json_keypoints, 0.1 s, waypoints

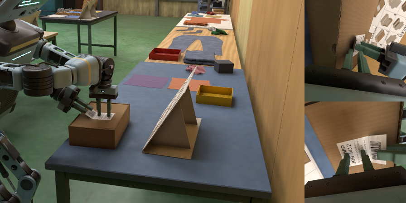R 540 -64 97, 1 0 -100, -100 0 -1, 30. L 474 -68 106, 88 -1 -47, 47 0 88, 14. Base. Camera 906 -1417 662, -11 93 -34, 99 13 3
{"right": {"points": [538.6, -64.0, 216.8, 564.7, -64.3, 97.0, 514.7, -64.5, 96.5]}, "left": {"points": [368.5, -66.5, 162.9, 482.4, -67.8, 121.4, 466.4, -67.9, 91.4]}, "base": [0.0, 0.0, 0.000]}

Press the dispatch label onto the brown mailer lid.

{"right": {"points": [539.2, -63.9, 211.8, 564.5, -64.2, 91.8, 514.3, -64.7, 91.7]}, "left": {"points": [364.2, -65.1, 164.7, 478.2, -66.3, 123.4, 462.2, -66.4, 93.4]}, "base": [-0.1, -0.2, 0.000]}
